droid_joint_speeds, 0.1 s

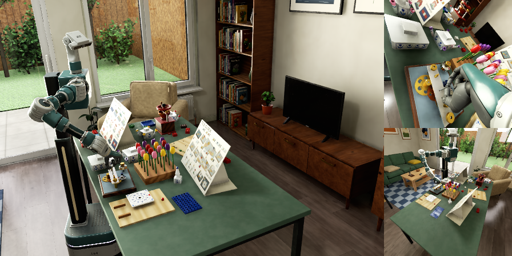R joints 82 114 -120 106 130 -45 -93, 231 -440 866, -2 0 -100, 59 81 -1, 2, tips 18 34 107, 19 56 107, 6 44 66, -10 42 59, -21 41 53. Torso joints 751. Base. Camera 418 -2178 1787, 14 91 -38, 98 -17 -4

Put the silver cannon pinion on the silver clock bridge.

[0.13, -0.16, -0.36, -0.15, 0.14, 0.19, -0.22, 1.00, 0.000, 0.000, 0.000, 0.000, 0.000, 0.000, 0.000, 0.000, 0.000, 0.000, 0.000, 0.000, 0.000, 0.000, 0.000, 0.000, 0.000, 0.000, 0.00]
